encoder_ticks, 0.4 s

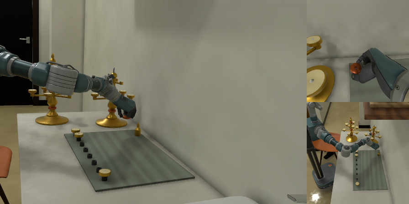R joints 63 73 -74 92 42 -49 104, 625 -432 90, 42 28 -86, 55 -83 0, 24, tips 15 18 125, 15 69 126, 6 43 66, -9 40 58, -21 40 53. Torso joints 632. Base. Camera -601 -1403 495, 81 55 -20, 57 -82 7
2759,2875,1207,3093,2525,1487,3227,24,15,18,125,15,69,126,6,43,66,-9,40,58,-21,40,53,632,0,0,2048

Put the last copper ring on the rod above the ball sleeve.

2897,2881,1212,3134,2648,1391,3098,9,16,34,122,16,54,122,6,44,64,-10,41,57,-21,40,52,630,0,0,2048
